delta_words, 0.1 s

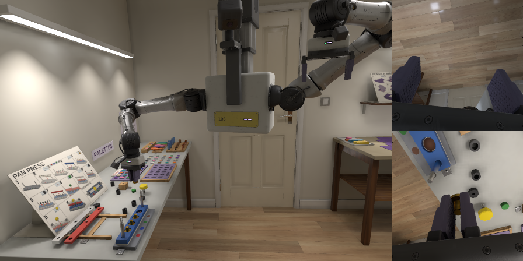R -301 389 936, 0 100 0, -96 0 30, 11. L 365 -14 631, 0 100 0, -90 0 44, 94. Base. Camera 1333, -1 19 98, 100 5 0

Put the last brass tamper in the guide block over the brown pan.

R right 15 up 5 near 45 tipaway 0 close 3 L right 0 tipaway 0 B500500500
